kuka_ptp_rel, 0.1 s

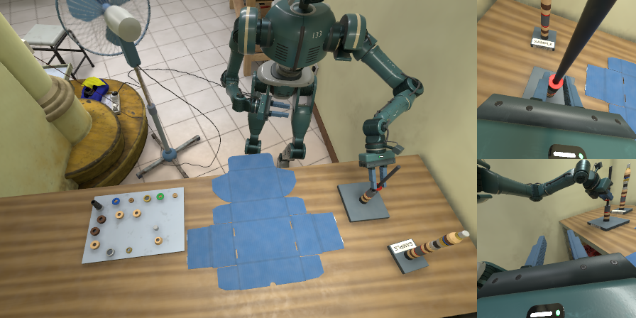R joints -12 13 -8 128 -87 70 -65, 303 -18 162, 11 99 1, 99 -11 1, 42. L joints 62 51 -65 98 28 -70 -115, 625 313 152, 74 22 -64, 28 -96 0, 27. Torso joints 382. Base. Camera 1090 -168 967, -54 -4 -84, -9 100 1

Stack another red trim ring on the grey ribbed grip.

L: PTP_REL {A1 -0.52, A2 -0.11, A3 -0.26, A4 -0.34, A5 -0.58, A6 0.62, A7 0.41}
L: GRIP(21.3)
